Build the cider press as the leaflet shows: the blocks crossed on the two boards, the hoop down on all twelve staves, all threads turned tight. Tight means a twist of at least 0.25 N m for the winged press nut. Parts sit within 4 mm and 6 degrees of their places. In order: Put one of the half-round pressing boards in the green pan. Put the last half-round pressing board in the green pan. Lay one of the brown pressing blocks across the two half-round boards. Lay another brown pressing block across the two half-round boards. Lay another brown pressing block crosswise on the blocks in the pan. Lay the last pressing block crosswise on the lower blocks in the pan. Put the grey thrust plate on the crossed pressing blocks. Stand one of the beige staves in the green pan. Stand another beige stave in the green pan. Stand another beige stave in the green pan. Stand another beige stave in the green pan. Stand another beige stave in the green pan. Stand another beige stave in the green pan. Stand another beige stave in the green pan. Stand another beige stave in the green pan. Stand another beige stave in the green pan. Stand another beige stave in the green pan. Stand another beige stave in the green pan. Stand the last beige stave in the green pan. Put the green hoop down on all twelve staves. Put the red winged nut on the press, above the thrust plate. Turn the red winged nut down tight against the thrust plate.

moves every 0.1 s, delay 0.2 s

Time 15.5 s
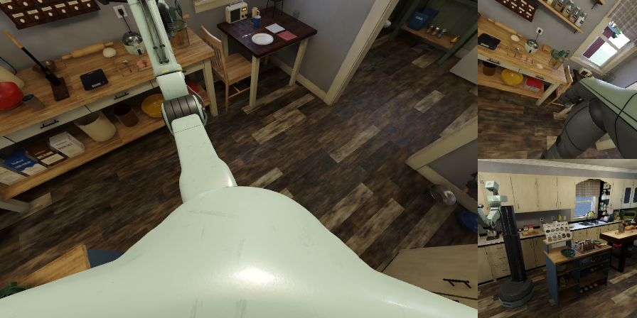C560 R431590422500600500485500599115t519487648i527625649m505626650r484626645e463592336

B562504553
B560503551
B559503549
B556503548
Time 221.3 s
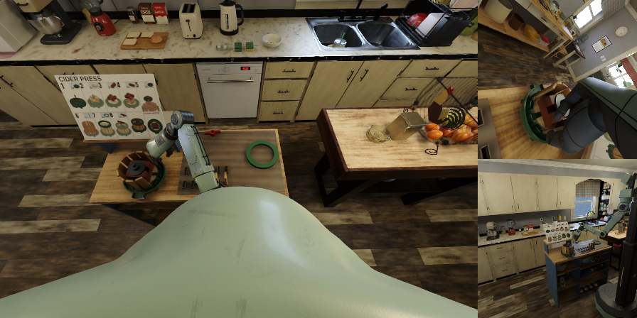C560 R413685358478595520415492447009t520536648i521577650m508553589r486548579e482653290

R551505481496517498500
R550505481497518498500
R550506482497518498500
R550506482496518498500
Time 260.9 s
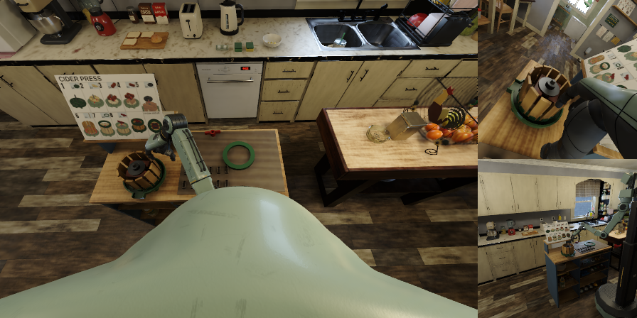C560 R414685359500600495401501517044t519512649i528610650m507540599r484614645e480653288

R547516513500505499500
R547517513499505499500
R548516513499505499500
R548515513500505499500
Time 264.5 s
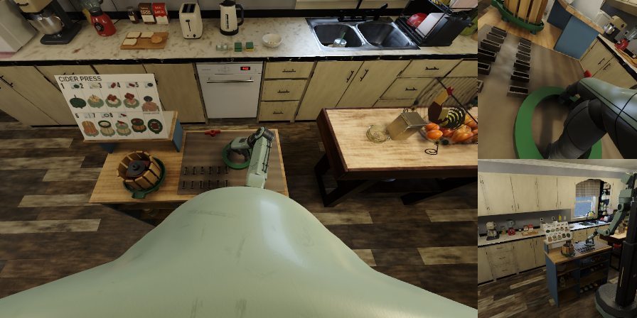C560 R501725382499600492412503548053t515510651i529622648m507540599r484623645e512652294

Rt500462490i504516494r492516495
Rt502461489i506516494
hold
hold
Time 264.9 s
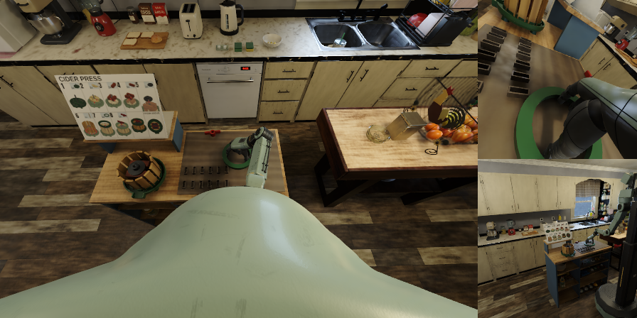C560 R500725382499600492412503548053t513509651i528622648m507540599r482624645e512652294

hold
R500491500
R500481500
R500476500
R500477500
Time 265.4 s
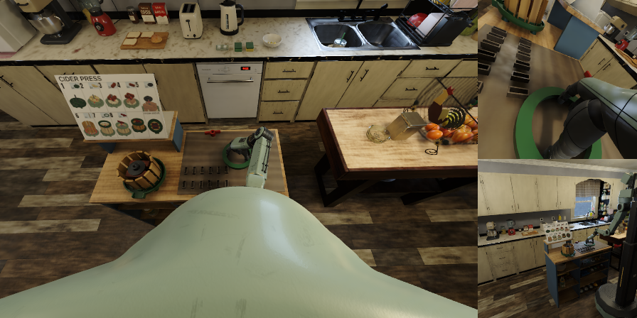C560 R500724382499600492412503548053t513509650i529621648m507540599r481623645e512652294

R500484500
hold
hold
hold
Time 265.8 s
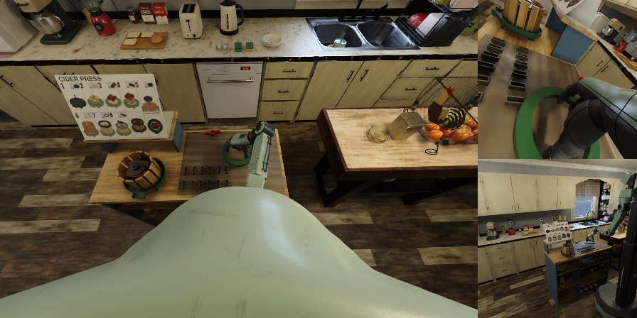C560 R500715382499600492412503548053t513508650i529621648m507540599r481623645e512653293

R490492494
R479485487
R468482480501500500500
R460482477
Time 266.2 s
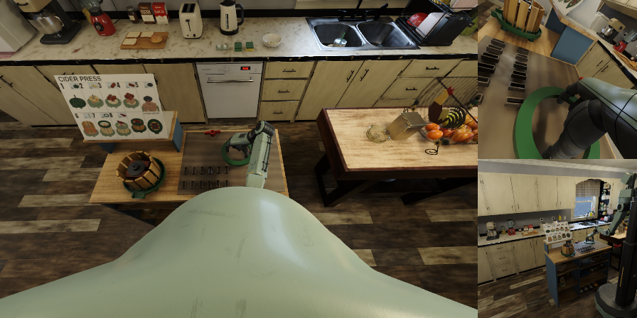C560 R499714381499600491412503548053t513508650i529621648m507540599r481623645e511653291

R456482476
R455482477500501500500
R455482479
R455482479
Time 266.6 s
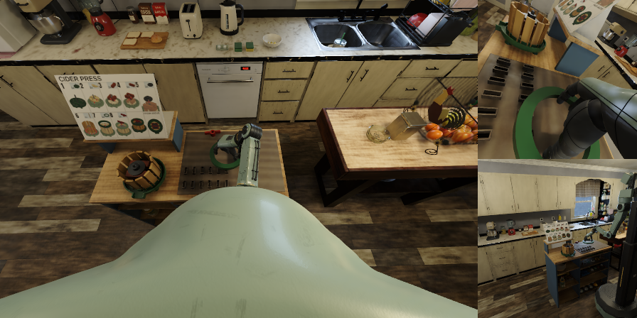C560 R483706372499600493412503548053t513508650i529621648m507540599r481623645e505658281

R454482480501500501500
R453482482
R453482483500500500500
R453481485
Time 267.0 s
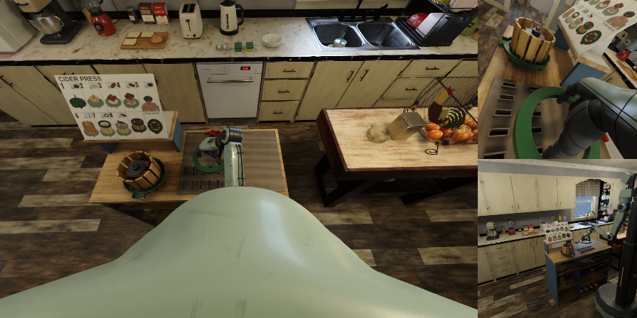C560 R462699363500600493413503549053t513508650i529621648m507540599r481623645e499661273

R453481486501501501500
R453481486
R452482487
R451483489
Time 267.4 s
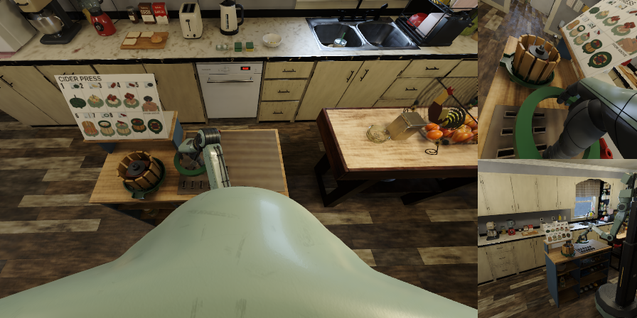C560 R442691356500600494413503550053t513508650i529621648m507540599r481623645e494661271

R450487490500500500500
R449491491501500500500
R449492492
R448493493501501501500
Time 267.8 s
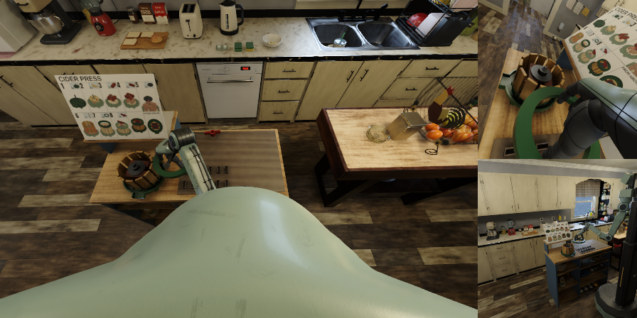C560 R420685351501600494414504550053t513508650i529621648m507540599r481623645e486660274

R448496495
R448498496
R448498498
R451499499
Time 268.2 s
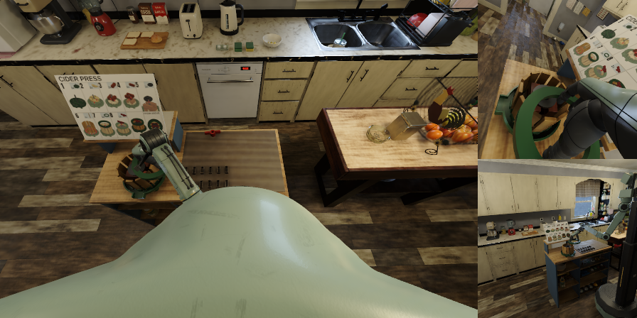C560 R397683348501600495414504551053t513508650i529621648m507540599r481623645e475656278

R461503500502501501500
R474507500
R488505500
hold
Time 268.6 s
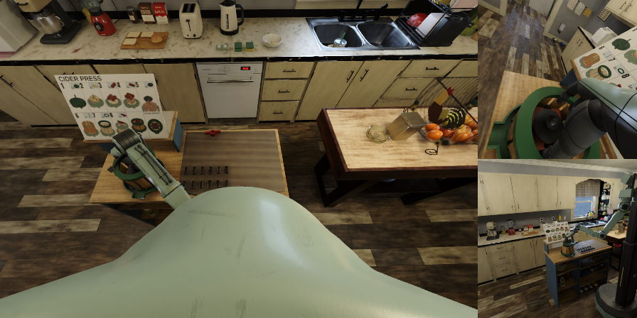C560 R376684347501600495414504552053t513508650i529621648m507540599r481623645e464650282

hold
hold
hold
hold
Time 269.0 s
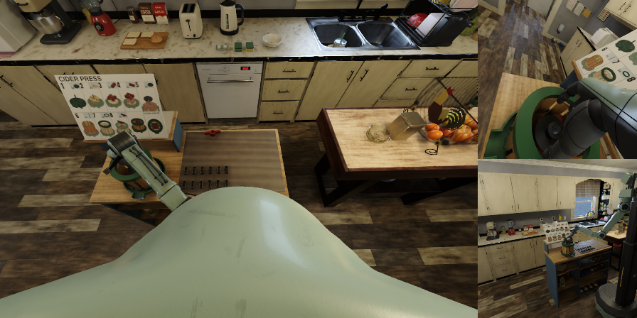C560 R372685347500600496415503552053t513508650i529621648m507540599r481623645e462650282

R500505501
R500511501
R501512500
R501510500
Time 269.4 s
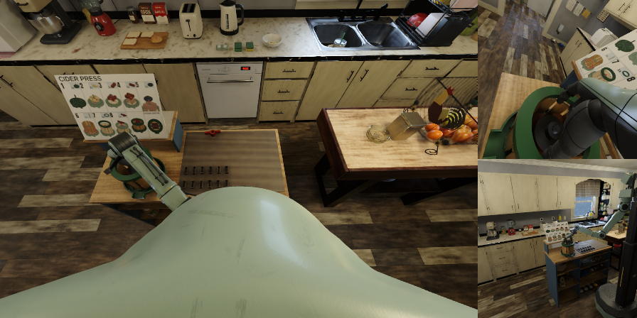C560 R372687347500600496415502552053t513508650i529621648m507540599r481623645e462650282

R501510500501500499500
R500510499
R500506499
hold
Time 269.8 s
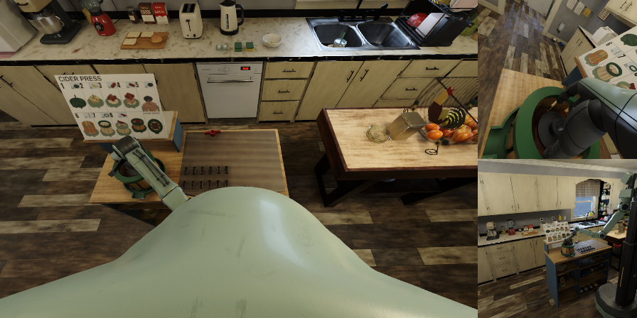C560 R373692347501600496415503552053t513508650i529621648m507540599r481623645e463650281

hold
Rt505492499i500502501r505501500
Rt505493499i500500501r508501500
Rr509502500
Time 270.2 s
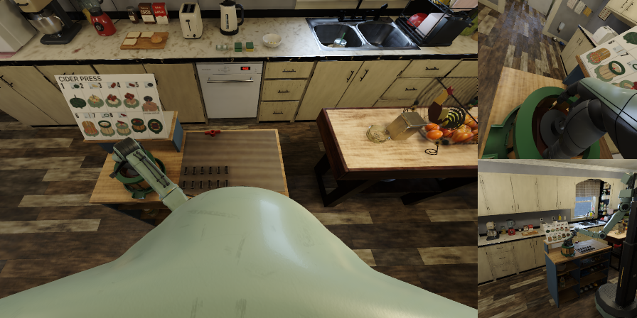C560 R372694347501600496415503552053t513508650i529621648m507540599r481623645e463650281

Ri499501500r507503500
Rr501506500
Rt502496499r493507499
Rt502498499r490507498
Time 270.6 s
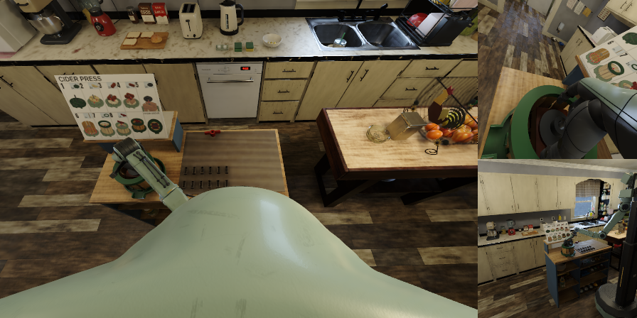C560 R372694348501600497415502552056t517506650i529622649m507540599r491622646e463651281

hold
hold
hold
R501489500500500501500
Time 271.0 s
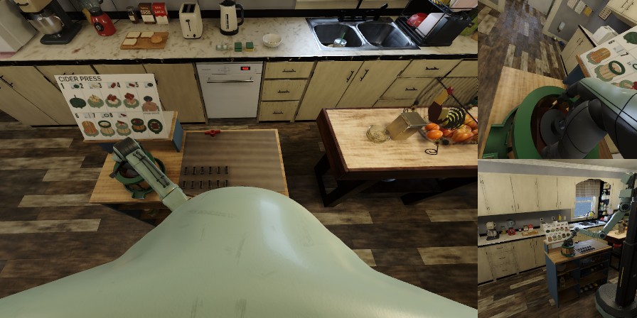C560 R372694347501600496415503552053t517509649i528623649m507540599r483623646e463650281

R502478499
R502474499
R501480499r502496501
R500488500i500499500
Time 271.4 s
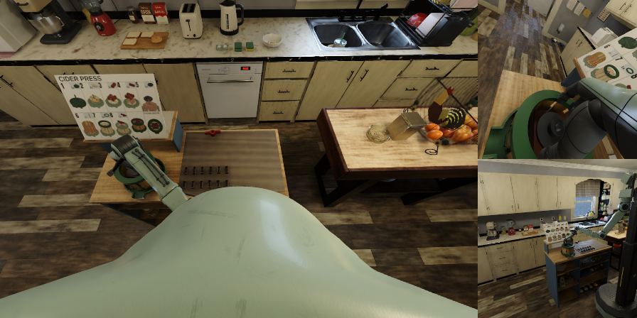C560 R373688347500600496414502552057t519506649i528623649m507540599r481629645e463650281

Ri499499501
Ri499499501r501498500
Ri499499501
hold
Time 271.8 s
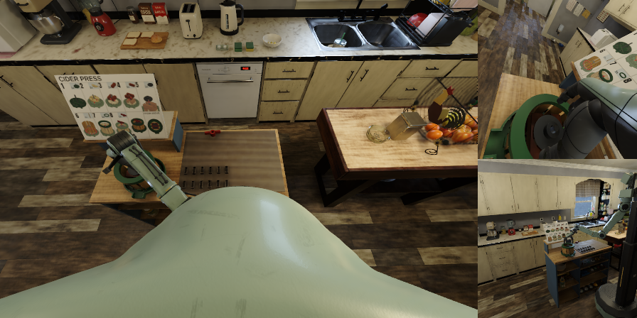C560 R373683347501600496414502552058t519505649i528623649m507540599r483624646e462650282

Rt500498500m500502505
Rt500493501i500501500m499509522r500501500
Rt501487500i500503499m498544545r500502500
Rt501485499i500503499m499565544
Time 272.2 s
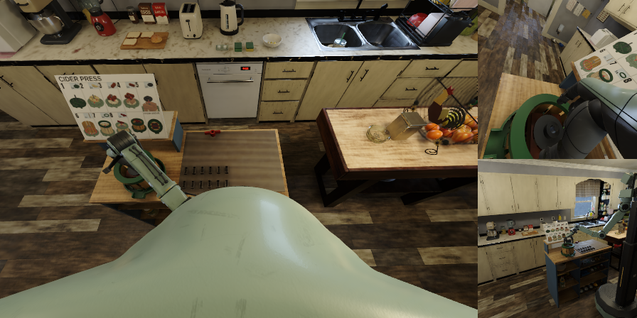C560 R373683347501600496414502552059t519504649i527622650m507541602r484623646e462650282

Rm499568527r500502500
Ri500503499m499541508
Rm500525500
hold
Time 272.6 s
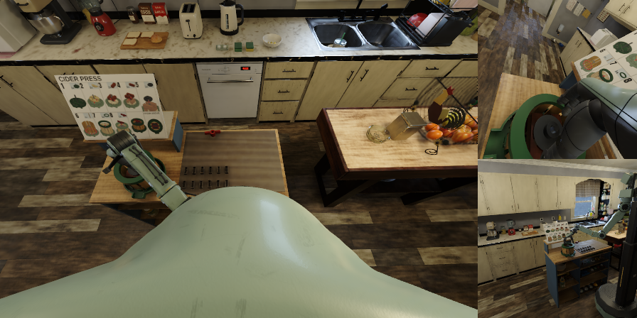C560 R373684347501600496414503552109t520488648i527622650m506609650r484626646e462650282

hold
Rm500502500
R505498501500501500500t500506501i500497500m500496500r500497500
R516494503500503500500t500510501i500494500m500493500r500494500
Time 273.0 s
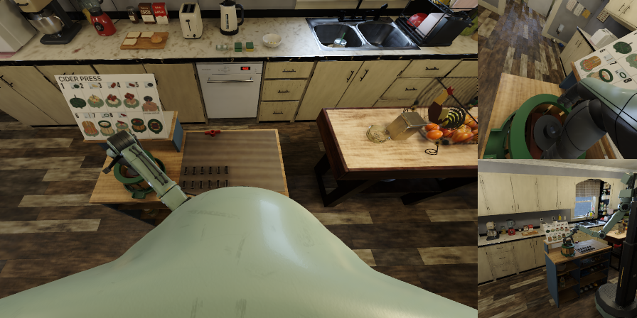C560 R373683347501600496414502552115t520487648i527623650m506626650r484626646e462650282

R528490505500505500500t500512501i500492500m500490500r500491500
R540490508500507500500t500512500i500493499m500489500r500490500
R547490511500509499500t500511500i500492499m500489500r500489500
R549491513500509499500t499511500i500491500m500489500r500489500
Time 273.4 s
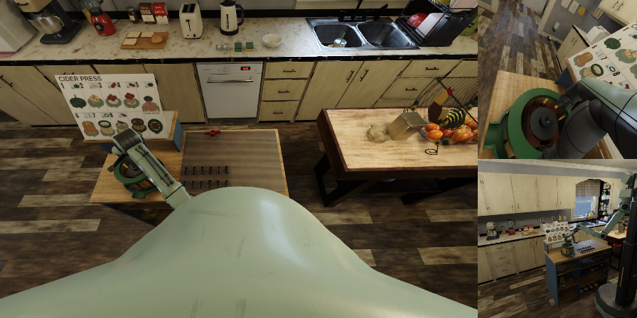C560 R382680349500600497418502557099t520498649i527615650m506617650r484619645e466652281

R548491516500510499500t499511500i500490500m500489500r500489500
R547491519500510499500t500511500i500489500m500489500r500489500
R547491522500510499500t500510500i500489500m499489500r500489500
R546491524500511499500t500501500i500494500m499494500r500494500
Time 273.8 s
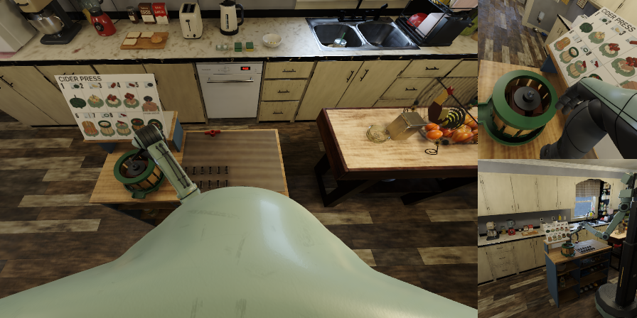C560 R403676355500600497427502568073t519512649i527604650m506603650r484605645e475656279

R544494527500511499500t500505500i500496500m500498500r500494500
R541501530500510499500t500497500i500499500m500499500r500499500
R539509532501510499500t500502500i500496500m500496500r500496500
R536516532501511499500t500504500m500498500
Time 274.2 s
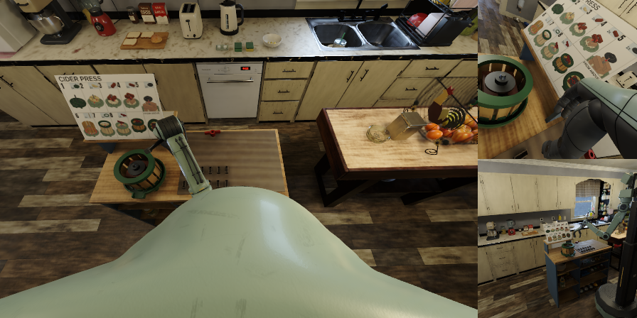C560 R422673366499600497439502579058t519518649i527595650m505596650r484596646e481657280

R532522533501510499500t501521497i500488499m500494499
R529525534501510500500t500501500i500499500m500499500
R527526535501510500500t500497500m500499500
R525525537501509499500
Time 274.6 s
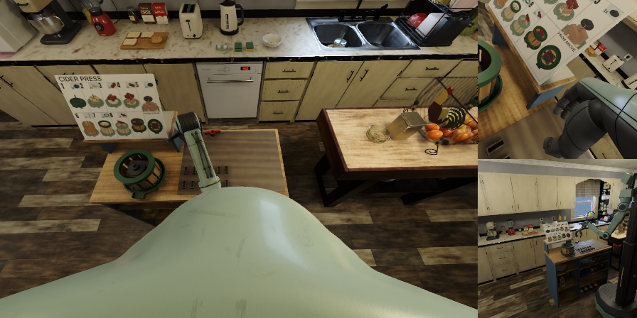C560 R438681381499600498451502587042t520529648i527588650m505591649r484593646e486656284

R523525539502509499500
R521526540502509500500
R519526540502509500500
R517525541502509499500
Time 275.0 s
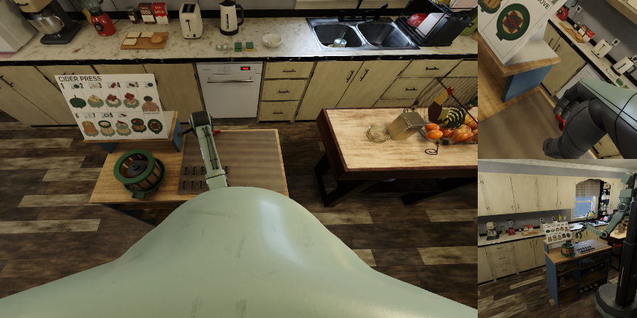C560 R449692397500600498464502593051t519521649i527592650m505592650r484593646e488654290

R515524540502508499500
R511521536502507500500
R509519533502507500500
R507519528502506500500
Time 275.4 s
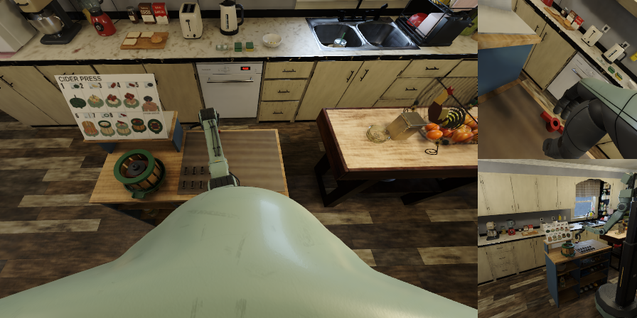C560 R456703414500600498476501597052t519521649i527592650m505592650r484593646e488647302

R504519521502504500500
R502514512
R500506505501501500500
hold
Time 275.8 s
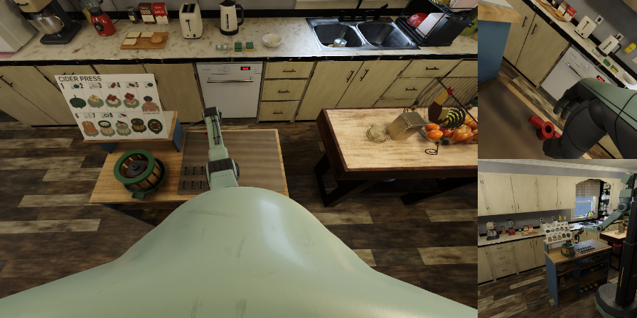C560 R459712425500600499484501599052t519521649i527592650m505592650r484593646e487638313

hold
R499501499i500499500
R498510500t500504500i500496500m500496500r500496500
R498519500500501500500t500505500i500495500m500495500r500495500
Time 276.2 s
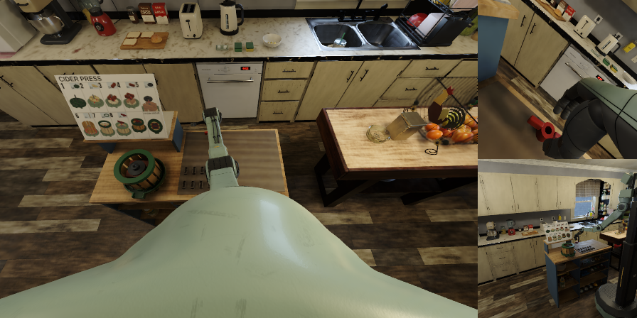C560 R459713426500600500484500599052t519521649i527592650m505592650r484593646e486636315

R499522500i500495500r500495500
R500520500t500501500i500499500m500501500r500496500
R500511500t501509499i500495499m500498500
Rt500501500i500499500m500499500
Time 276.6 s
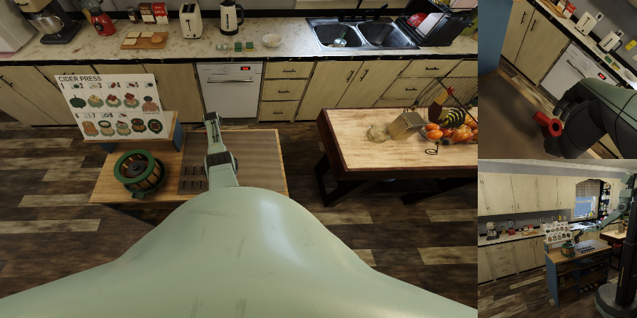C560 R459721426500600500485500599042t519525649i527586650m505587650r484588646e486633318

Rt500502500i500498500m500499500
Rt499497500i500501500m500499500
Rt499500500i500499500m500499500r500498500
R500501500t500504500i500495500m500495500r500495500
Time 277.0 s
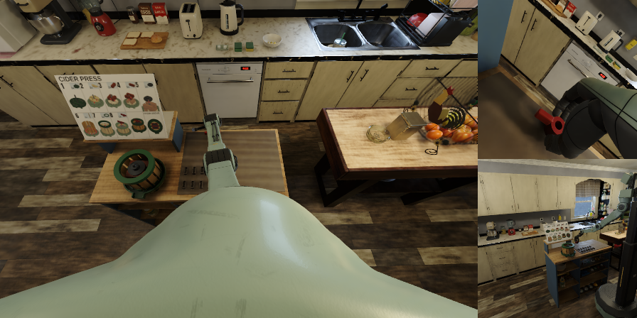C560 R459722426500600500485500599038t520528649i527584650m505586650r484586646e485631319

Rt500508500i500492500m500492500r500491500
Rt500510500i500490500m500490500r500495500
Rt500504500i500495500m500495500r500495500
Rt500501500i500499500m500500499r500495500
Rt501510497i500495498m500498499
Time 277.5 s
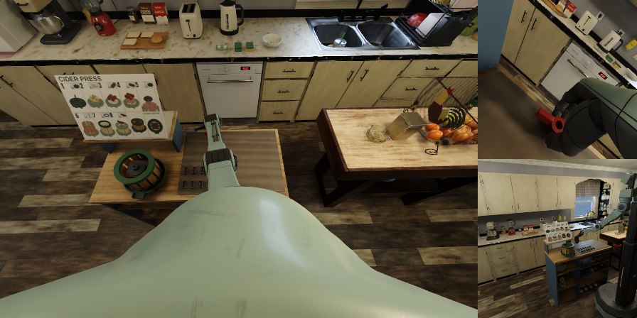C560 R459722426500600500485500599028t520532649i527579650m505579650r484578646e485631319

Rt502520494i500489496m500495498
Rt502526492i500485495m500493498
Rt502524492
Rt502524492i499485495m501492497r500499500
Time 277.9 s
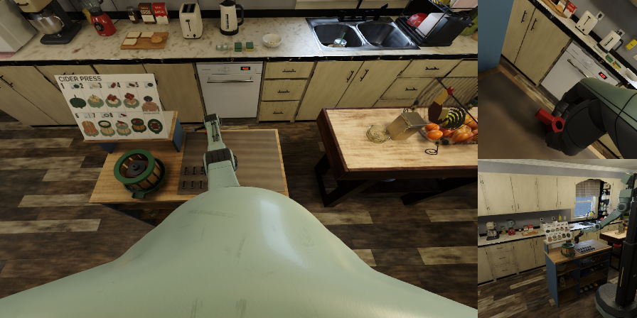C560 R459722426500600500485500599026t520534649i527578650m505579650r484574646e485631319

hold
R500498500
R499492497
R498484494500498500500
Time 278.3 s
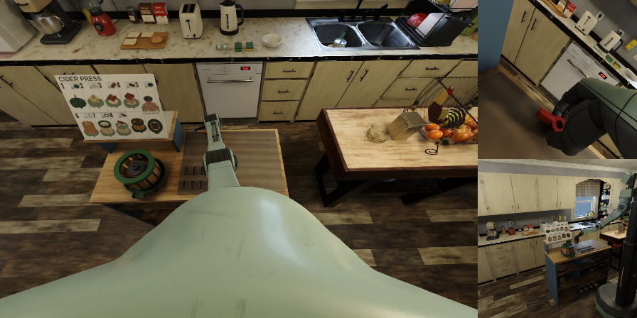C560 R459722426500600500485500599024t520535648i527578650m505579650r484573646e485631319

R497480489500497500500
R495480483500495500500
R493483477500493500500
R492484474500492500500
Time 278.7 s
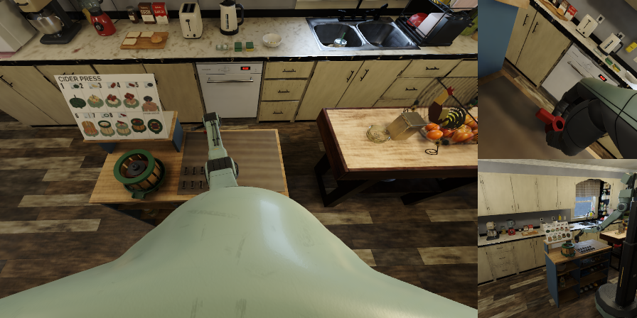C560 R458717423500600500483500599024t520535648i527578650m505579650r484573646e486638313

R490482470499490500500
R487479465499488500500
R484477462499486500500
R481476460499485500500
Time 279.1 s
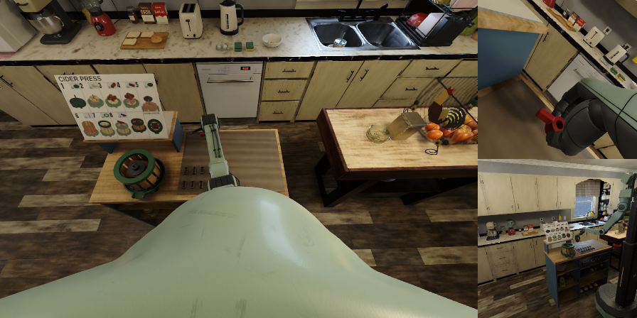C560 R454709412500600501471499596024t520535648i527578650m505579650r484573646e488648300

R479475460499485500500
R477476461499485500500
R474476463499484500500
R472475464498484500500
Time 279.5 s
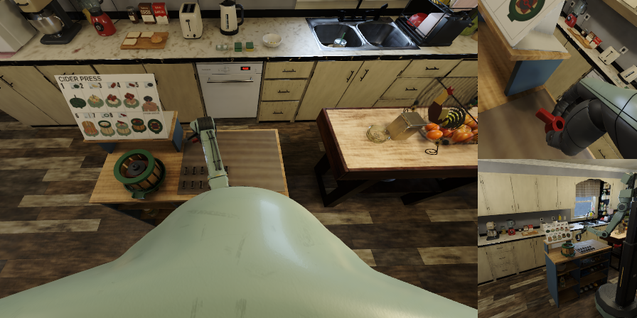C560 R446699395500600501451499587024t520535648i527578650m505579650r484573646e489655288

R470475466498484500500
R468476467499484500500
R465480468499483500500
R462487470499482500500
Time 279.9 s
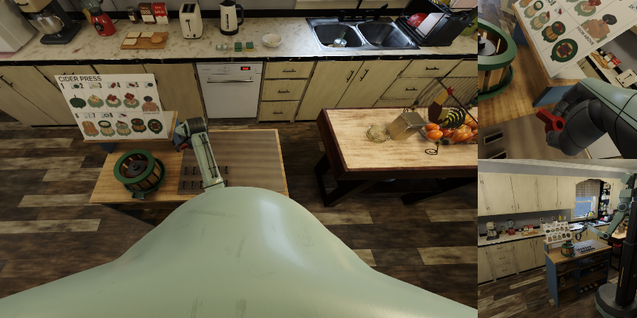C560 R435688379501600501432500573024t520535648i527578650m505579650r484573646e487657283

R458492472499482501500
R456496474499482501500
R455497477499482500500
R453497479499482500500
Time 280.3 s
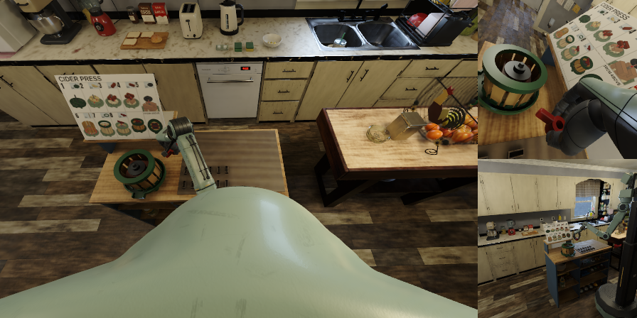C560 R418682366500600501415500553024t520535648i527578650m505579650r484573646e483656282

R451497482499483500500
R450497485499484501500
R450496487500484501500
R450497489500484501500
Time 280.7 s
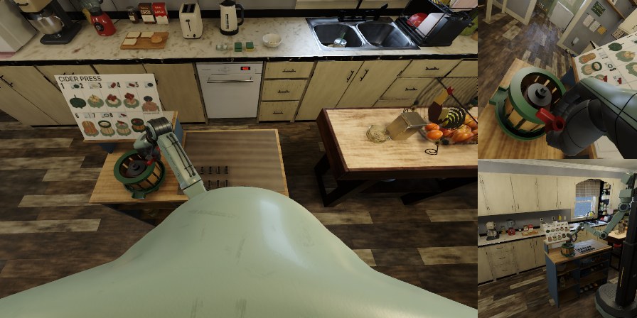C560 R398682356501600500404501529024t520535648i527578650m505579650r484573646e474653286

R458501492500487501500
R469506496500491501500
R483507498500495501500
R494502500
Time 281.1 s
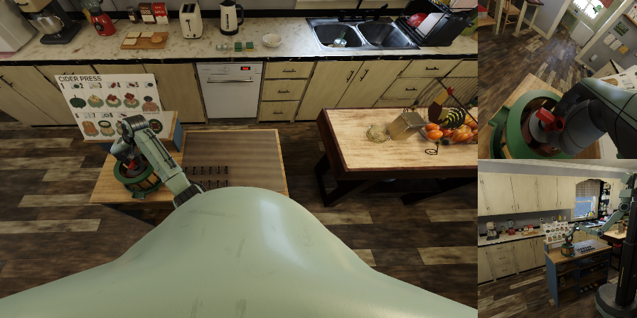C560 R377681351501600500400501506024t520535648i527578650m505579650r484573646e462645291

hold
hold
hold
R501501500501500500500
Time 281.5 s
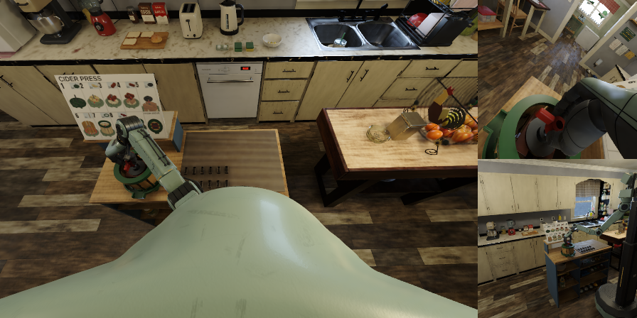C560 R372683351501600500400501502024t520535648i527578650m505579650r484573646e459643293

R501503500503500500500
R501504499
R501504499
R501504500
